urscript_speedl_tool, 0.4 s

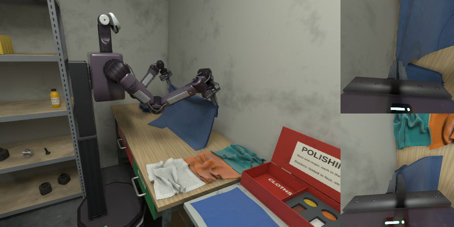R 293 310 1069, 45 86 23, -77 50 -38, 4. L 10 310 1639, 45 87 22, -78 50 -38, 4. Base. Camera 1441, 1 34 94, 100 -3 0

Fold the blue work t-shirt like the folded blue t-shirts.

speedl(in_tool([0.000, -0.104, -0.095, 0.22, 0.00, 0.00]), a=5) # right
rq_move(255) # right
speedl(in_tool([0.000, -0.106, -0.093, 0.23, -0.02, 0.01]), a=5) # left
rq_move(255) # left
set_base([0.000, 0.000, 0.000])
